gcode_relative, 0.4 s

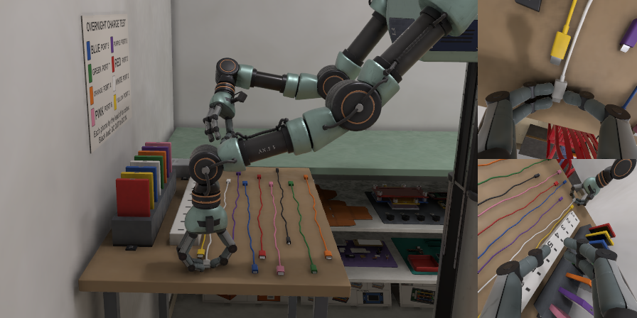R 574 -114 1049, 5 72 -69, 58 54 61, 20, tips 0 -19 146, 12 18 146, -12 18 146. L 576 287 859, 0 -1 -100, -96 -28 0, 13, tips 0 17 129, 12 -13 130, -12 -14 130. Base. Camera 484 1321 1398, 2 -96 -27, -100 -3 1

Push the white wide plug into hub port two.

T2 G91 G1 X-0.1 Y0.0 Z0.9 A0.0 B0.0 C0.0 S0.0
T2 M100 (thumb) 0.0 -6.9 -2.3
T2 M100 (index) 0.0 6.1 -2.2
T2 M100 (middle) 0.0 4.8 -2.2
